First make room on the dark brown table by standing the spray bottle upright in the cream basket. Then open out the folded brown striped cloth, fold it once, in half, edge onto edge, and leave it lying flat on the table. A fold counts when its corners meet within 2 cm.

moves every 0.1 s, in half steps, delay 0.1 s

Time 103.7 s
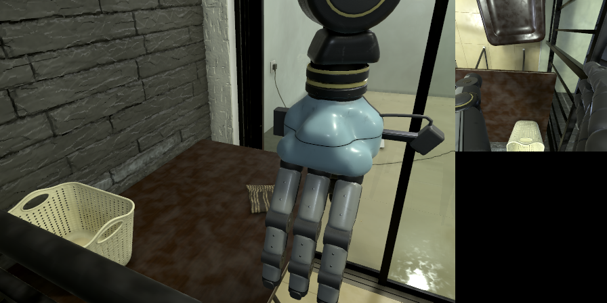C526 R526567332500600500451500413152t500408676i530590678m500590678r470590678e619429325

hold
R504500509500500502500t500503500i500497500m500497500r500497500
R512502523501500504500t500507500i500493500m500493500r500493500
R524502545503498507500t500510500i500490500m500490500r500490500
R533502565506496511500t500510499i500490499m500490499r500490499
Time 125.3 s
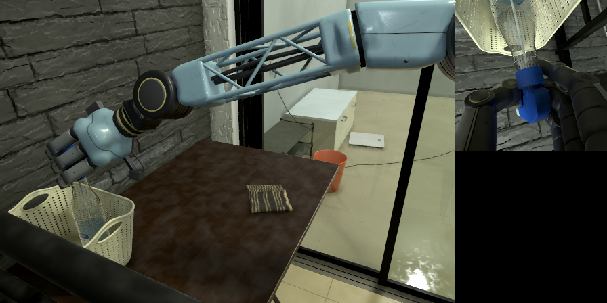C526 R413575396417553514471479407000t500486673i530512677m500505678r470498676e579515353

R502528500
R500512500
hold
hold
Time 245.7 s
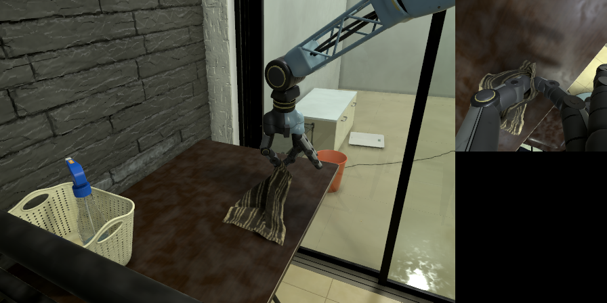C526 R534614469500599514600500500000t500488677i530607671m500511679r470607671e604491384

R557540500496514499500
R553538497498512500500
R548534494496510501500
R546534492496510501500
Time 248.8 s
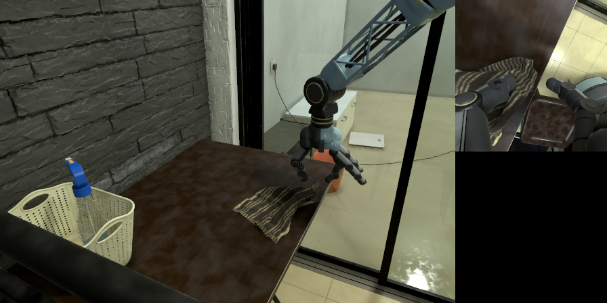C526 R560625466501600508598500481048t500463676i530624657m500535678r470625657e612484389

R491448496498486500500e515470497
R479466492498476498500e511484498
R468486486498468498500
R462498483498464500500
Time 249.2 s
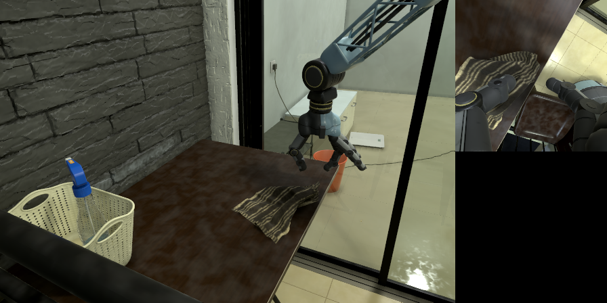C526 R557616465501600507600500493048t500463676i530624657m500535678r470625657e614478388

R460500483500462500500
R462498485500464500500
R458500482500464500500
R460500485498464500500
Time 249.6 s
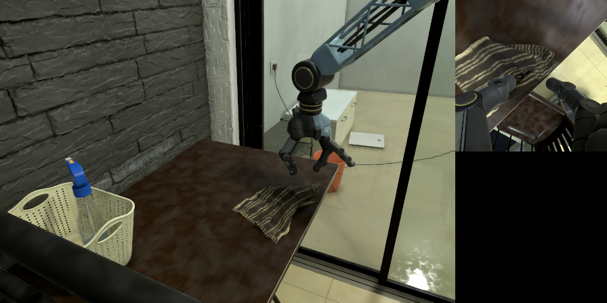C526 R549616462500600506598499520048t500463676i530624657m500535678r470625657e613479388

R460496485498462500500
R462498485500462500500
R460500483500464500500
R462500483500464500500
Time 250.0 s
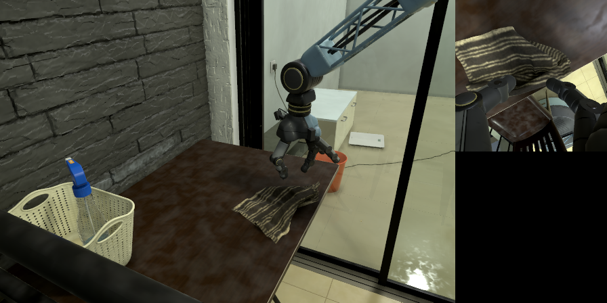C526 R540615458498600506589499546048t500463676i530624657m500535678r470625657e612482388

R460498483498464500500
R460496485498464500500
R460498485500464500500
R460500483500464500500e495520505
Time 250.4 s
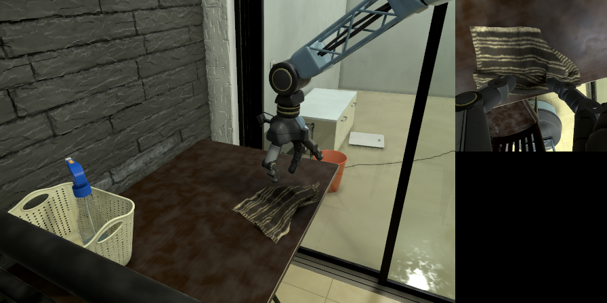C526 R532615455498600504574499568048t500463676i530624657m500535678r470625657e610486388

R460498483500464500500
R462498485498464500500
R460500483498462500500
R460500485498462500500
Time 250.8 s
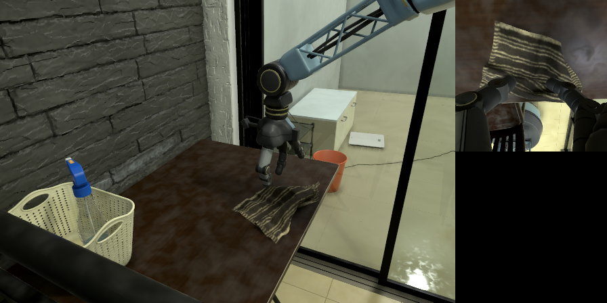C526 R524615452497600503553499585048t500463676i530624657m500535678r470625657e609490389

R460498485500464500500
R462498483500466500500
R464498485500468500500
R470498488498472500500
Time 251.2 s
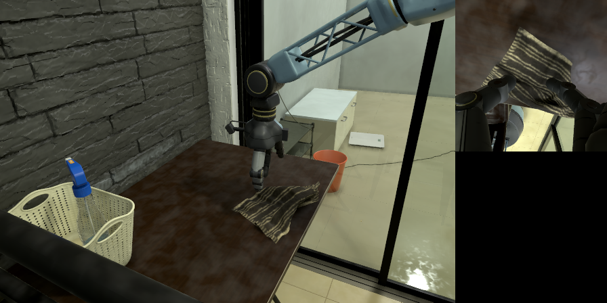C526 R516614448497600502529499596048t500463676i530624657m500535678r470625657e606496388

R475500490500478500500
R483498493500484500500
R489500494500488500500
R494500499
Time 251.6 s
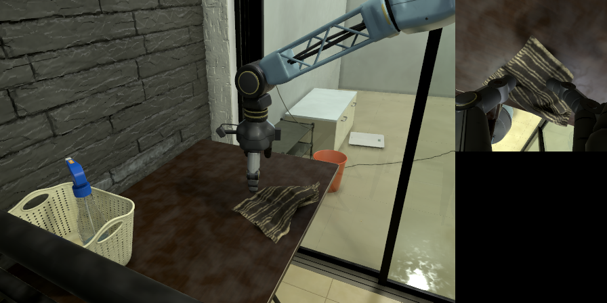C526 R511614446497600501514500599048t500463676i530624657m500535678r470625657e603501387

hold
hold
hold
R504510503500504500500t500498500m500502500
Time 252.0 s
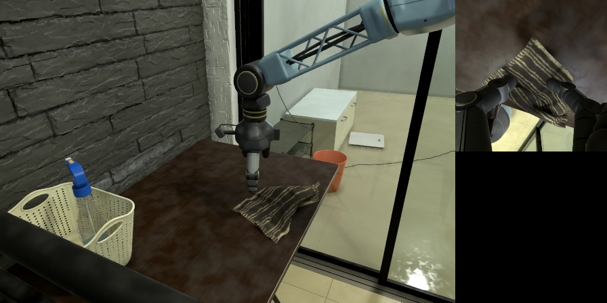C526 R511614446497600501512500599048t500463676i530624657m500535678r470625657e603502387

R505518505500508500500t500495500m500505500
R509524508498508498500t500491500m500508500
R509524508498508498500t500489500m500510500
R509524508500510498500t500488500m500512500
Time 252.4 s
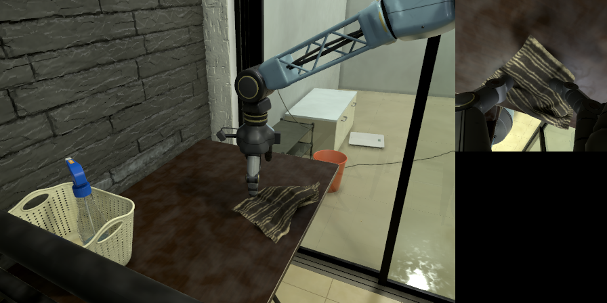C526 R512618447498600500517500599060t500458676i530624657m500541678r470625657e603504387

R507524507500510500500t500490500m500510500
R507524507500510500500m500506500
R509524508498508498500
R507524507498508498500
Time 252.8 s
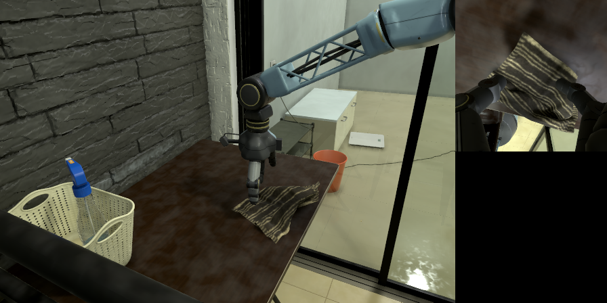C526 R514623449498600500524500597081t500447676i530624657m500551678r470625657e602508388

R507526505500508498500
R505532505500506500500
R504538503500504500500
R502540502
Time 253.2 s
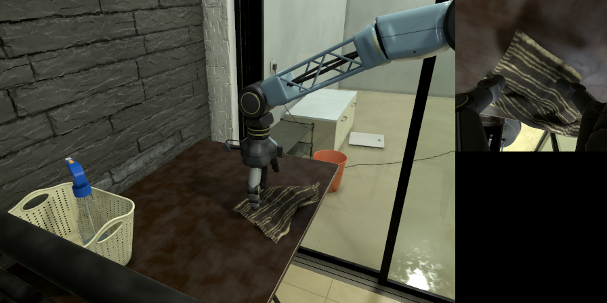C526 R515629450499600499529501596082t500446676i530624657m500551678r470625657e602513388

R500536500
R500530500
R502522500
R502514500
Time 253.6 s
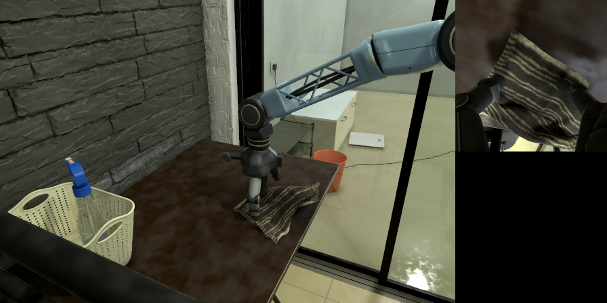C526 R515636450500600499529501596082t500446676i530624657m500551678r470625657e601520388

hold
hold
R502508502500506500500
R505508505500512500500m500501501
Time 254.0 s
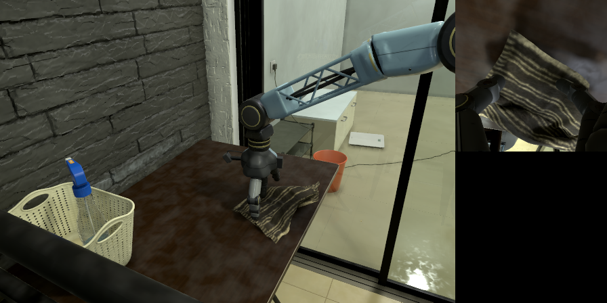C526 R515637450500600500530500596082t500446676i530624657m500551678r470625657e601521388

R507508507498520500500
R511508508498524500500m500502501
R511508508498524500500
R511508508498524500500t500501500m500503501
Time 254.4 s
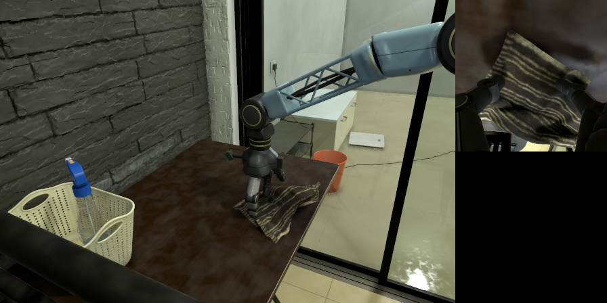C526 R516636452500600500542500591082t500445676i530624657m500550678r470625657e601521388

R510508510498526500500m500503501
R510508510498526502500m500504501
R510508510498526502500
R513508508498524502500m500504501
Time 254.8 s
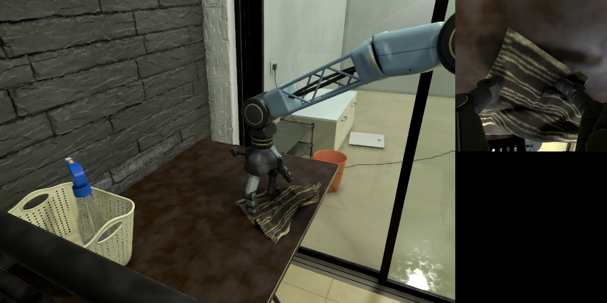C526 R517636454499600500558500582081t500446676i530624657m500550678r470625657e601521389

R513508508498524500500
R513508508498526502500m500505501e510504514
R509508508498526502500
R511508508498526502500
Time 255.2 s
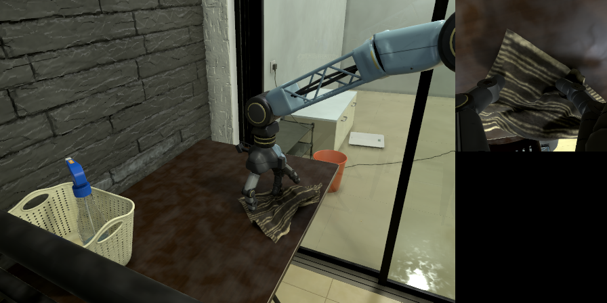C526 R519636456499600500571500570082t500446676i530624657m500551678r470625657e602520390

R510508510498526502500
R512508510498524502500
R513508508498524502500
R511508504498526502500
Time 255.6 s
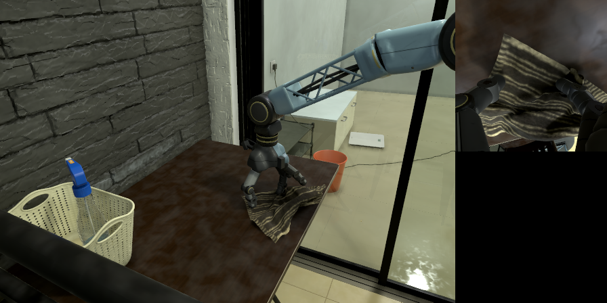C526 R521636458499600501582500557082t500446676i530624657m500552678r470625657e603520390

R514508502498526502500
R516508501498524502500
R516508499498524502500
R516508499498526502500
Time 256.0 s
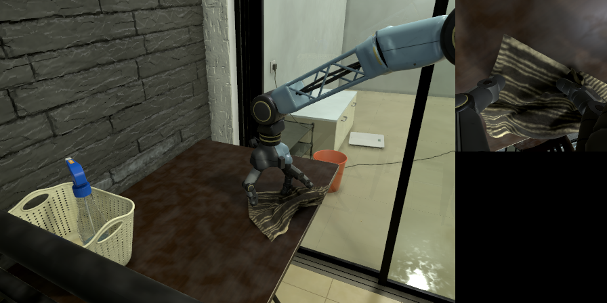C526 R524636458499600501591500542083t500446676i530624657m500552678r470625657e603518390

R516508499498526502500
R519508497497526504500m500503500
R517508497497526504500
R517510497498524502500
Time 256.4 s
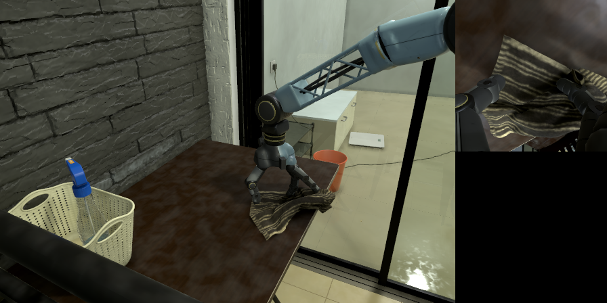C526 R527636458499600500597501524084t500446676i530624657m500553678r470625657e604514390

R516510499498524502500
R515508497500524502500
R513508498500518502500m500503501
R509508497498512502500
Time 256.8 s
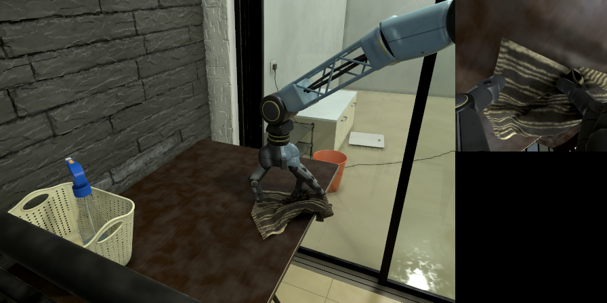C526 R529636458499600501600501508083t500446676i530624657m500552677r470625657e604510390

hold
R504508499500504502500
hold
Rm500503501
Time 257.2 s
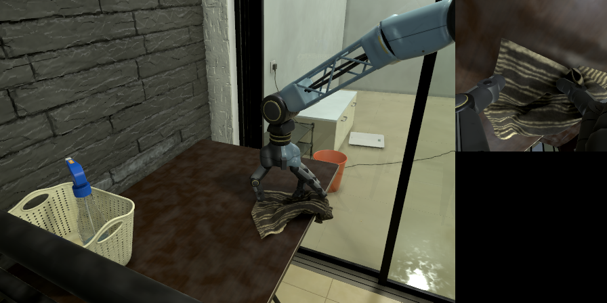C526 R530636458499600501600501504083t500446676i530624657m500552678r470625657e604510390

R503508496m500503502
R512508492
R521510483498498502500
R530510479498496502500
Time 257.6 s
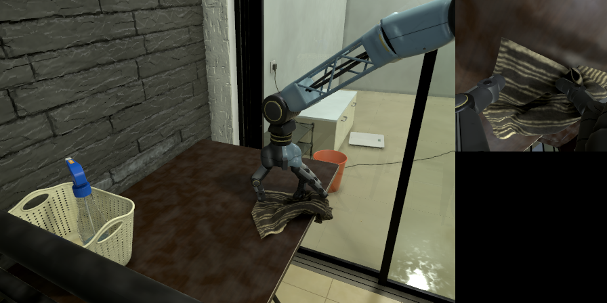C526 R531636458500600501600500504082t500446676i530624657m500551678r470625657e604508390

R533510475m500504501
R535510474500498502500e517456507
R535510474500496502500m500505500
R530510479
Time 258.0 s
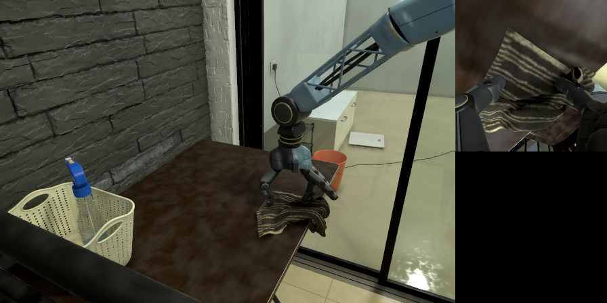C526 R537636453500600501600500507081t500446676i530624657m500551679r470625657e606500389

R523510484
R514510490498500502500m500505501
hold
Rm500505501
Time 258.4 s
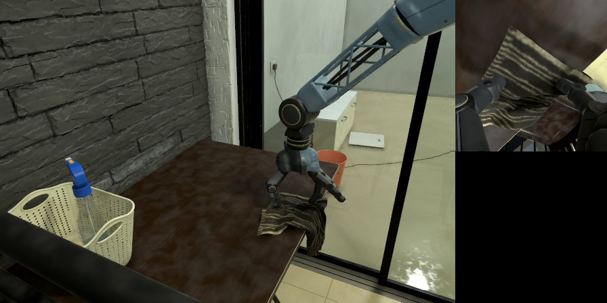C526 R541637451500600501600500509082t500446676i530624657m500551678r470625657e608495389

hold
hold
hold
hold
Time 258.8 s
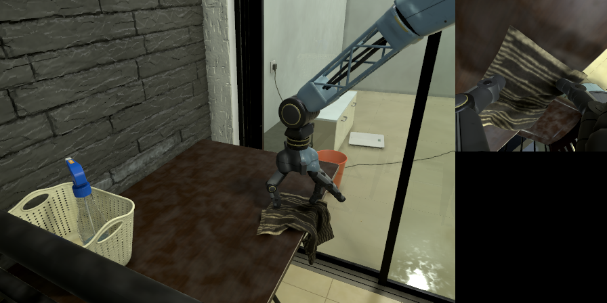C526 R541637451500600501600500509082t500446676i530624657m500552678r470625657e608495389

hold
hold
hold
hold
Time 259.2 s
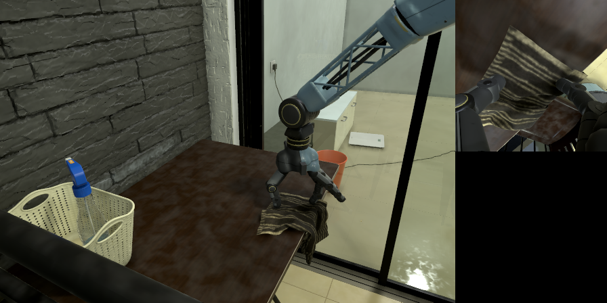C526 R541637451500600501600500509082t500446676i530624657m500552678r470625657e608495389

hold
hold
Rm500506501
hold
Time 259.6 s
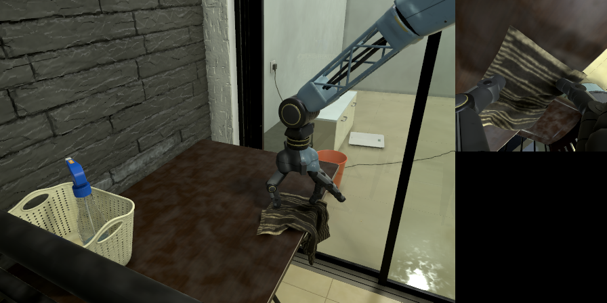C526 R541637451500600501600500509082t500446676i530624657m500552678r470625657e608495389

hold
hold
hold
hold
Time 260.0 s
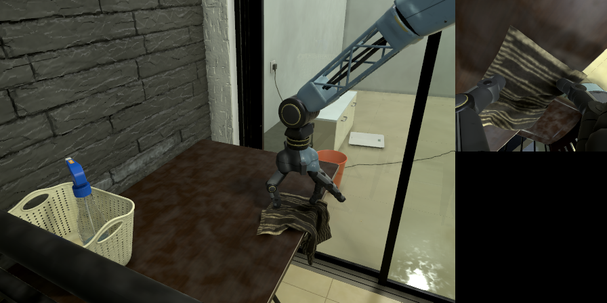C526 R541637450500600501600500508083t500446676i530624657m500552678r470625657e608495389

Rm500505501
R496510501
R482508507501498504500
R465508514505498505500
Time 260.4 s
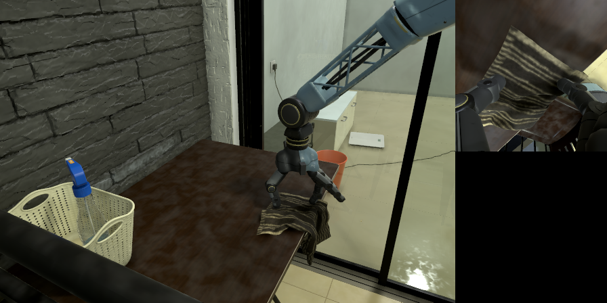C526 R540637451500600501600500508085t500446676i530624657m500555678r470625657e607495389

R447508521508496503500t500502500m500496500
R437508525509496504500t500509499i500496504m500482499r500496504
R432506526511494504500t500517498i500493506m500467496r500493506
R432506526511494504500t500522497i500493506m500462494r500493506
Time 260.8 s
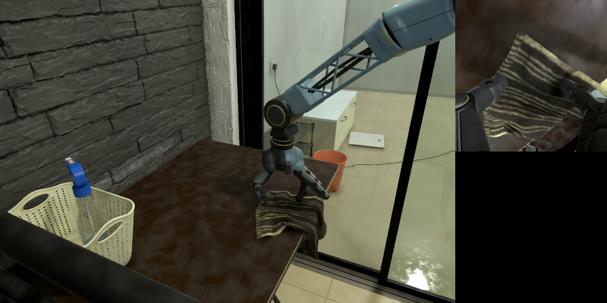C526 R530637455499600506599500511076t500452675i530623658m500550677r470623658e603503387

R430504526511496504500t500518498i500492506m500476496r500492506
R433502523511494504500t500512499i500492506m500490499r500492506
R434502517511488504500t500507501i500492506m500500502r500492506
R440500506508482501500t500503502i500492505m500503503r500492505
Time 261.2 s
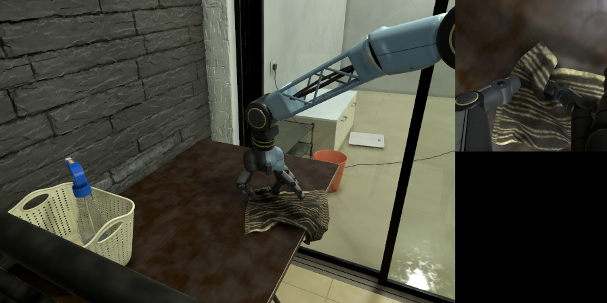C526 R516637460497599513599501516026t500472673i530613666m500521674r470613666e598516385

R455500492506478501500i500492505r500492505
R471502483502476500500i500495503m500502502r500495503
R480502476500476500500i500498501r500498501
R482504474498476500500t500499501i500503498m500501501r500503498
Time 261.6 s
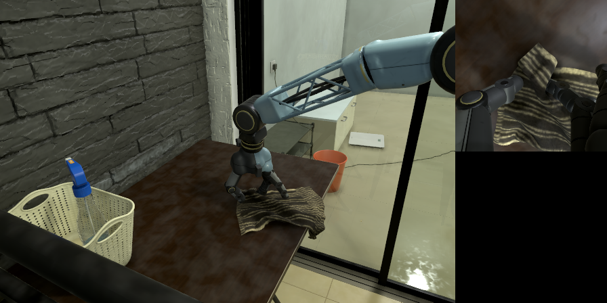C526 R507637459494599515595501531026t500475674i530605672m500525677r470605671e595524382

R483504472498476500500t500497502i500508495m500503501r500508495
R485504471498476500500i500512492m500502501r500511492
R485504473498476500500t500498501i500511492r500511492
R483506472498476500500i500508494r500509494
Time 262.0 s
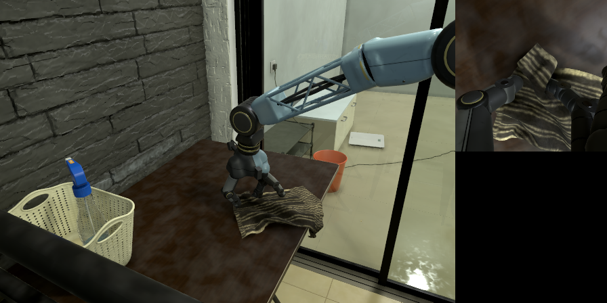C526 R504636453492599513588501547030t500475675i530614666m500527678r470613666e595522381

R483506471498476500500i500506496r500506496
R485506469498474500500
R487506469496474499500
R489506470496476497500i500502498r500502498
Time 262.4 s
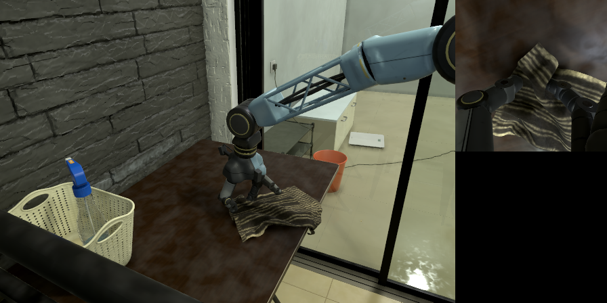C526 R501636448490599511578501562030t500474675i530621660m500528678r470621660e594521380

R493506468496476497500
R496506467496476497500
R500506467495476495500
R498506465495476495500
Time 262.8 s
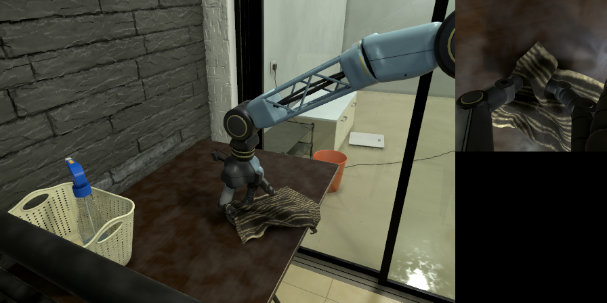C526 R499636442491599508566500575030t500474675i530620661m500528678r470620661e594519379

R498506465497476495500e500496502
R500506464497478495500
R500506465495478495500
R498506465495476495500
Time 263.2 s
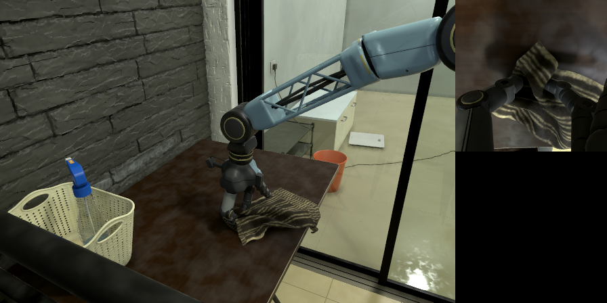C526 R499636435493600504553500585030t500475675i530620661m500528678r470620661e593517379

R500506465497476495500
R499506469497480495500
R500506476497484495500
R501506484496490497500
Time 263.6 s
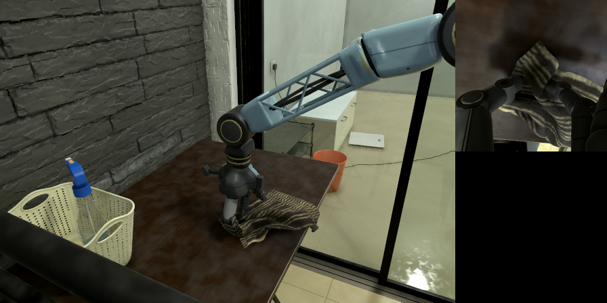C526 R498636429495600502539500592030t500475675i530620661m500528678r470620661e593516378

hold
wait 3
R500502498
hold
hold
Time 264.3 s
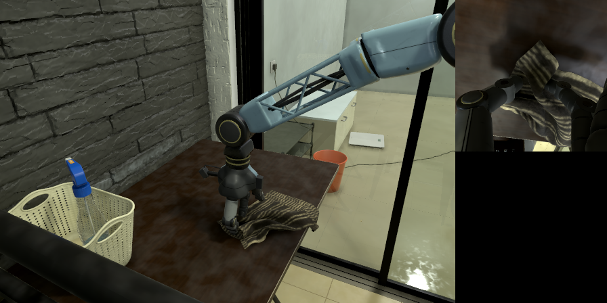C526 R498636427496600500536501593030t500474675i530620661m500528678r470620661e592516377

hold
Rt500496501i500504496m500502500r500504496
Rt500484502i500505496m500513501r500505496
Rt500472501m500525501
Rt500470500m500527500
Rt500474498m500523499
